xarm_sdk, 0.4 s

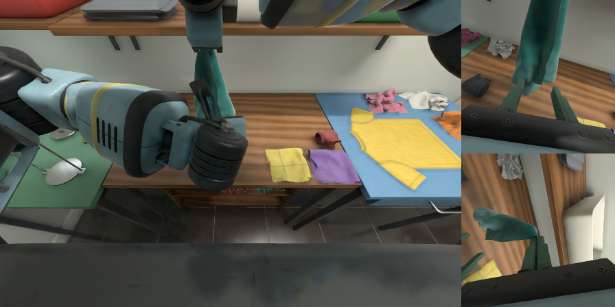R 568 37 1161, 77 0 -64, 64 0 77, 2. L 498 37 1003, 88 9 -47, 10 -100 0, 51. Base. Head 0 54. Camera 196 0 1274, 58 0 -81, 0 -100 0
right.set_servo_cartesian([567.7, 36.7, 1161.0, 130.0, -0.3, 90.1])
right.set_gripper_position(14)
left.set_servo_cartesian([497.9, 37.1, 1003.3, -179.7, -62.0, 5.4])
left.set_gripper_position(390)
base.move(0.0, 0.0, 0.0)
head.move(0.1, 54.4)

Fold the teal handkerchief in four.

right.set_servo_cartesian([567.6, 36.6, 1161.2, 129.9, -0.3, 90.1])
right.set_gripper_position(0)
left.set_servo_cartesian([504.4, 37.7, 1000.9, -179.6, -62.0, 5.3])
head.move(0.0, 54.3)
